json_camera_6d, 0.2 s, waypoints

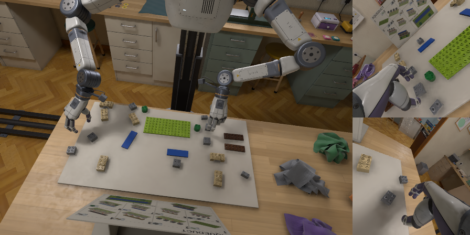R -424 33 945, -9 62 78, -62 58 -54, 56, tips 15 11 124, 24 82 126, 6 82 125, -10 40 66, -21 39 59. L 166 25 1017, -9 63 78, 18 -76 63, 55, tips 15 -12 124, 24 -82 126, 6 -82 125, -10 -40 66, -21 -39 59. Base. Camera 851, 9 -62 -78
{"right": {"position": [-0.424, 0.033, 0.945], "rotation": [0.781, 0.529, -0.331, -0.617, 0.576, -0.536], "gripper": 0.056, "thumb": [0.015, 0.011, 0.124], "index": [0.024, 0.082, 0.126], "middle": [0.006, 0.082, 0.125], "ring": [-0.010, 0.040, 0.066], "little": [-0.021, 0.039, 0.059]}, "left": {"position": [0.166, 0.025, 1.017], "rotation": [-0.979, -0.196, 0.047, 0.181, -0.755, 0.630], "gripper": 0.055, "thumb": [0.015, -0.012, 0.124], "index": [0.024, -0.082, 0.126], "middle": [0.006, -0.082, 0.125], "ring": [-0.010, -0.040, 0.066], "little": [-0.021, -0.039, 0.059]}, "base": [0.000, 0.000, 0.000]}

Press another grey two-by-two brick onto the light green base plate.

{"right": {"position": [-0.386, 0.057, 0.927], "rotation": [0.785, 0.521, -0.335, -0.613, 0.575, -0.542], "gripper": 0.056, "thumb": [0.015, 0.011, 0.124], "index": [0.024, 0.082, 0.125], "middle": [0.006, 0.082, 0.125], "ring": [-0.010, 0.040, 0.066], "little": [-0.021, 0.039, 0.059]}, "left": {"position": [0.163, 0.042, 1.037], "rotation": [-0.981, -0.189, 0.040, 0.172, -0.758, 0.630], "gripper": 0.039, "thumb": [0.015, -0.019, 0.125], "index": [0.024, -0.073, 0.126], "middle": [0.006, -0.073, 0.125], "ring": [-0.010, -0.040, 0.067], "little": [-0.021, -0.039, 0.059]}, "base": [0.000, 0.000, 0.000]}
